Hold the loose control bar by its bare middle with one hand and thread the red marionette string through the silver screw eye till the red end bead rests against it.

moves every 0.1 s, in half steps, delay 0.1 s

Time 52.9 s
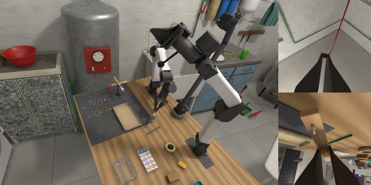C540 R542698436465572440594522473017 L512551403423451541453500412008

R491492457492472533500
R492492456492472533500
R494488455489472533500
R492488456489472533500
R492490459489472533500
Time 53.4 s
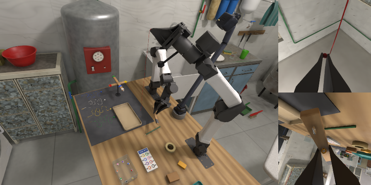C540 R541695425465558427590543491017 L512551403423451541453500412008

R492490459489472533500
R493492458491472532500
R491492457490472530500
R488492457490472530500
R487492460490472530500
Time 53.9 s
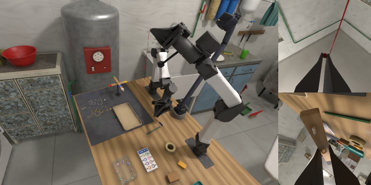C540 R539692415470543415577564505017 L512551403423451541453500412008

R489492458490472530500
R491490457490472530500
R491490457491472532500
R491490457489472533500
R489492458490474530500
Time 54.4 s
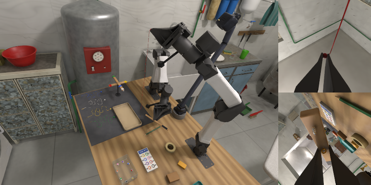C540 R537689404482530406557581514017 L512551403423451541453500412008

R489490458490472530500
R492488459490472530500
R492486456488472531500
R493482453487472530500
R493476453485472531500
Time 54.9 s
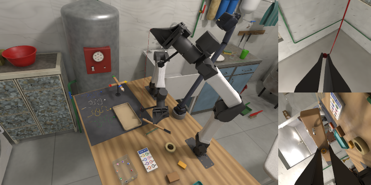C540 R536688396498521402532593519017 L512551403423451541453500412008

R494472455484472529500
R491474462485476526500
R487480475488480521500
R482484493492488516500
R479488508
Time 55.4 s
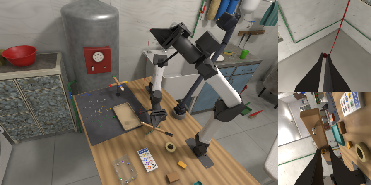C540 R534685388514514402509598515017 L512551403423451541453500412008

R482490513
R488492514
R493488510
R496484505494498502500
hold
